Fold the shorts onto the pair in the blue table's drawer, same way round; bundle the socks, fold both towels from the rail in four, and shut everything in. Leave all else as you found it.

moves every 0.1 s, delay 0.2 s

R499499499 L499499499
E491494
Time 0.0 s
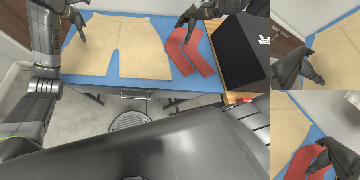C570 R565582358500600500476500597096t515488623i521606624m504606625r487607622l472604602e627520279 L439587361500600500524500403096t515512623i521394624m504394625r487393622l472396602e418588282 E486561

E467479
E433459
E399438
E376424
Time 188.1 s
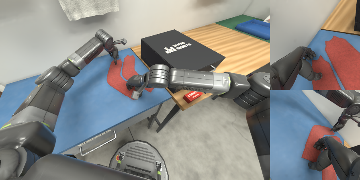C554 R498608324496600503427495568056t514510624i521582625m504582625r488582622l472584609e595560288 L463608399500600496503496400065t515493625i521414625m504413625r488413622l473414610e417570313 E512546

R498502501501500501500t502528493i500486498m500491499r500496500l500496500 L500501495498500500500t501478495i500515498m500510499r500505500l500504499
R498500501t501517496m500492500r500494500l500494500 L500501495t501488497i500513498m500509499r500509500l500508500
R499499501501500501500t500506499m500493500r500492500l500493500 L500501495t500497500i500508499m500508499r500510500l500509500
Rt499497502i500498500r500493500l500494500 L500500495t499504502m500505500r500508500l500507500
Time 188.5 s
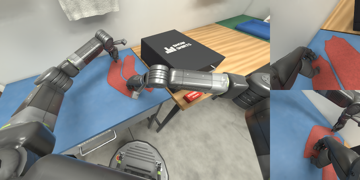C554 R497608324495600504427494568024t516534621i521570624m504576624r488576622l472578609e595561288 L463608398500600496503496400031t516468622i521424625m504422625r488420622l473419609e417570312 E512546

R500499500501501501500t499492503i500502501m500499500r500497500l500498500 L500499496498500500500t499507503i500499501m500501501r500502500l500503500
R499499501t499488504i500505502m500501501r500501500l500501500 L500499496t499510502i500498501m500499501r500499500l500499500e500496500
R499499501501500501500t499485504i500506502r500503500l500503500 L500500496t499512502i500497501m500498501r500497500l500497500
R499500501t499488503i500503501m500499501r500501500l501500500 L500500496t499507501i500500501m500500501r500499500l500499500
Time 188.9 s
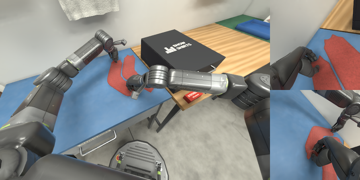C555 R497608325494600505428492569013t516538621i521564623m504569624r488568622l472571609e595562288 L463608396501600494503494400023t516467622i521430624m504429624r488430622l473428609e416570312 E512546

R499501500t499490502l500499500 L501501496499500501500t500503501r500501500l500501500
R499502500t499495501i500498500r500497500l500497500 L501501496498500501500t500498500m500503500r500503500l500503500
R500502500t500500501i500499500r500494500l500495500 L501502495t500495499i500503499m500502499r500506500l500506500
R500503501t501509498i500495499m500498499 L500502495498500500500t501485496i500509498m500504498
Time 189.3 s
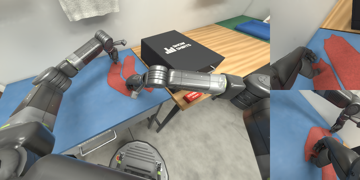C554 R496608326493600506428491568025t515529624i521569625m504569625r488570622l473572609e594562289 L463608396500600494503494400035t515477624i521428626m504428626r488428622l473426609e416570312 E512546

R499503501501500500500t502519494i500490497m500495498l500497500 L500502495t502475493i500514497m500506498l500504500
R499503501t503528489i499485496m500492498l500498500 L500501496t503472489i499516496m500508498
R498501501t503522490i499488496m500493498r500499500l500498500 L500500496t503479491i499512496m500507498r500503500l500503500
Rt502515493i500490497m500494499r499498500l500497500 L501499495t502488495i500509497m500506499r500504500l500504500
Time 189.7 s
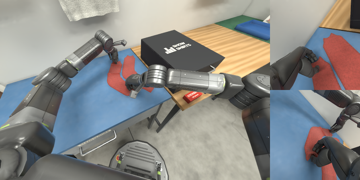C554 R495608327494600506428491568013t516537622i521563624m504566624r488564622l472567609e593562289 L463608395500600492503492400013t516463621i521436624m504433624r488434622l473432609e415570312 E512546

R499499500t502514493i500488496r499497500l500497500 L501499495t502489496i500511497m500505500r500505500l500504500
R499500500t502515493i500487496m500495499r500497500l500497500 L500499496i500512497m500505500r500504500l500504500
R498500501t502515493i499486496r500497500l500497500 L500500496t502488495i499514496m500505499r500504500l500504500
Rt502516492i499486495m500495498r500497500 Lt502490496m501506498r500504500l500504500
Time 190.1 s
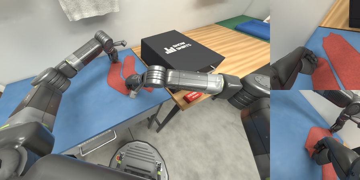C554 R495609327494600507428491568000t517547618i521561624m504561623r487563622l472564609e593562289 L464609393500600492503492400000t516450617i521439623m504440623r488437622l473435609e414570311 E512546

Rt502516492i499486495l500498500 Lt501492497i499510497m501505499r500504500l500504500
Rt502515493r500498500 L501500498t501495498i499509497
Rt502517492i499485495m501494498 Lt501493497i499510497r500502500l500502500
Rl500499500 L500500498t501493497m500505498r500502500l500502500
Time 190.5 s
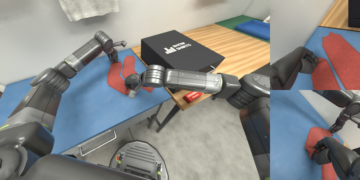C554 R494609328493600507428491568000t516547619i521560624m504560623r487559622l472561609e592562289 L463609392500600492503492400000t516449618i521443624m504442624r488443622l473441609e414570311 E512546

Rt502518491i500484494r500499500 Lt502490495i500511496m500506498
Ri500483494m500493498l500498500 Lt503485492i500514494m500507497
Rr500499500 Lt503484492i499515494m500508497r500501500
Ll499501500
Rt502519490m500493497r500499500 Lt503483491i499515494r500501500
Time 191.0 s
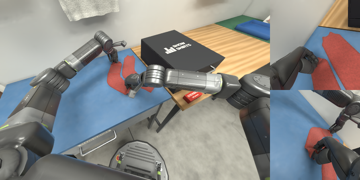C554 R494609328493600507428490568000t517547620i521561625m504560624r487557622l472559609e592562290 L463608392500600492503492400000t516450619i521443624m504443624r488446622l473444609e414570311 E512546

Ri499482493 Li500516494m501508497r500501500l500502500
Lr500501500
Rt502520490 Lt503482490m501508496r500502500
R501501499 Li498516493l500501500
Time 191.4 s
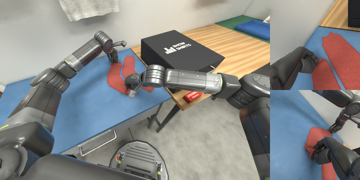C554 R494608328493600507428490568000t517547620i521560625m504559624r487556622l472558609e592562290 L463608392500600492503492400000t516449619i521444625m504444625r488447622l472445609e414570311 E512546

Rm501492497r500499500 Lm500508496
Rl501499500
R501500500 L501500499
R501496499 L501496500501500500500i498516493
R501492499499500500500 L501491501
R501488499i499481493 L501487501502500500500
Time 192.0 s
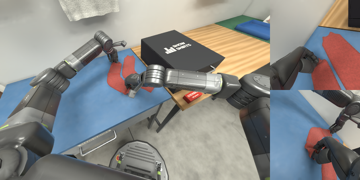C554 R494608328493600507428490568000t517548620i521561625m504559625r487555622l473557609e592562290 L463608392500600492503492400000t515448619i522445625m503445625r488449622l473447609e414570311 E512546

R501487499500500499500 L501486501
R501487499t502520489 L500487501502500500500l500501500
R500487499499500499500m500491496r500499500l500499500 L500487502
R501488499 L500488502502500500500
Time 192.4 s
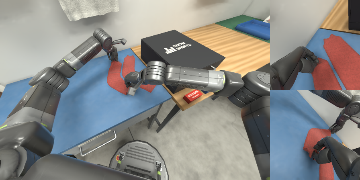C554 R494605328494600506428492568000t516547620i521561625m504559625r487555622l473557609e592560290 L463605393500600494503494400000t515448619i523445625m503445625r488449622l473447609e414569311 E512546

R501489499 L501488501
R501493499 L501492500
Rt503521489
hold
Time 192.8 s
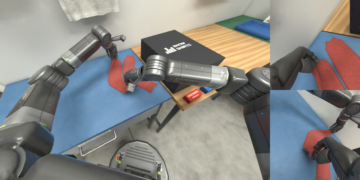C554 R494600328495600505427493568000t516547620i521561626m504559625r487554622l473556609e592557290 L463601394501600496503496400000t515448619i523445625m503445625r488449622l473447609e414567312 E512546

hold
Ri499480492
hold
L502499498
Rt503521489
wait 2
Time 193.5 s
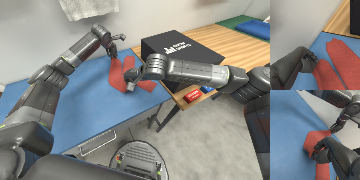C554 R494599328495600505427493568000t516548620i519561626m504559625r487554622l473556609e592557290 L464599394501600496503496400000t515448619i523445625m503445625r488449622l473447609e414567312 E512546

hold
R502495499500501500500 L501495502501501500500
R503491499500503500500 L501491506
R503490499500503500500 L501489508500502500500
R503491499500503500500 L502490507
R502490499500503500500 L502490507500502501500
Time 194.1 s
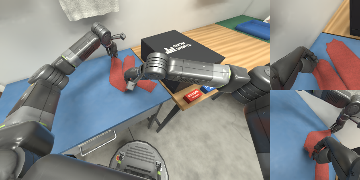C554 R495598328495600505429493570000t516548620i519561626m504559625r487554622l473556609e592556290 L464598395500600497502497400000t515448619i523445625m503445625r488449622l473447609e415566312 E512546

R503491500500503500500e501492500 L502490507
R509494503 L508494507
R516497506 L515497508
R520499508 L519498508501500500500
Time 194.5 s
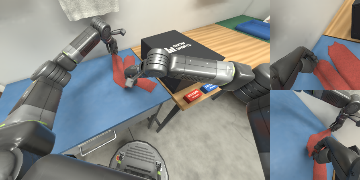C554 R495594328495600505432493573000t516548620i519561626m504559625r487554622l473556609e592553290 L464594399500600496499496400000t515448619i523445625m503445625r488449622l473447609e418564314 E512546

R520500508 L520498508
R519499508 L519499508
R518498508 L518499508
R518499508 L518498508
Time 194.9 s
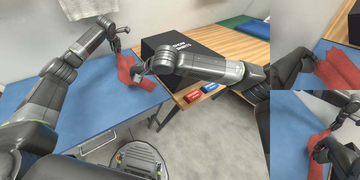C554 R503594332495600505432493573000t516548621i519561626m504559625r487554622l473556609e597553288 L471594403500600497499497400000t515448619i523445625m503445625r488449622l473447609e426563317 E512546

R519500508 L518499507
R517504507 L518504507
R516509506 L516509506
R515512506 L515511506
